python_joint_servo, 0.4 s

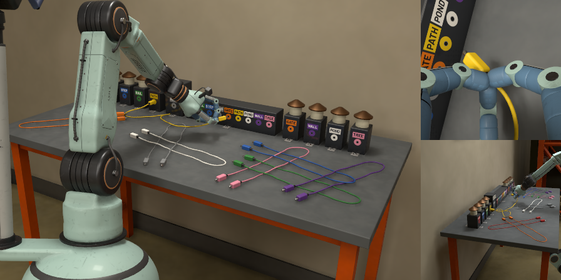R joints 20 3 117 -72 37 -86, 443 -317 57, 22 -74 -63, -47 49 -74, 0, tips 0 -10 131, 7 1 134, -7 1 134. Torso joints 17. Base. Camera -1051 -278 582, 93 -1 -37, -1 -100 2
arm.servo_j([0.354, 0.061, 2.036, -1.258, 0.641, -1.496])
arm.gripper.move(0.000)
arm.move_thumb(0.000, -0.010, 0.131)
arm.move_index(0.007, 0.001, 0.134)
arm.move_middle(-0.007, 0.001, 0.134)
torso.move(0.017)
base.move(0.000, 0.000, 0.000)

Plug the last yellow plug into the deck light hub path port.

arm.servo_j([0.494, 0.083, 2.077, -1.566, 0.387, -1.659])
arm.gripper.move(0.004)
arm.move_thumb(0.000, -0.001, 0.124)
arm.move_index(-0.013, -0.007, 0.117)
arm.move_middle(0.013, -0.007, 0.117)
